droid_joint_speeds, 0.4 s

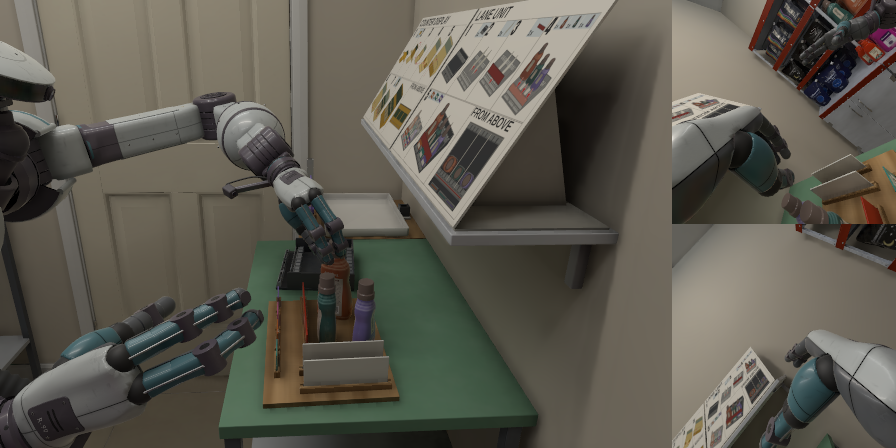R joints 39 19 55 132 -98 52 -132, 544 -509 291, 71 68 17, 60 -72 36, 119, tips 21 -14 152, 30 130 154, 6 130 155. L joints 136 29 -94 110 59 -24 25, 728 -212 209, 41 -41 -81, -14 85 -50, 18, tips 22 -39 153, 30 -77 154, 6 -77 154. Torso joints 271. Camera 602 -949 548, 18 92 -36, 98 -18 2

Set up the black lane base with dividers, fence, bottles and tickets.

[0.00, 0.00, 0.00, 0.00, 0.00, 0.00, 0.00, 0.00, 0.000, 0.000, 0.000, 0.000, 0.000, 0.000, 0.000, 0.000, 0.000, 0.33, -0.40, -0.42, -0.28, 0.85, 0.02, -0.97, 0.84, 0.000, 0.000, 0.000, 0.000, 0.000, 0.000, 0.000, 0.000, 0.000, 0.000]
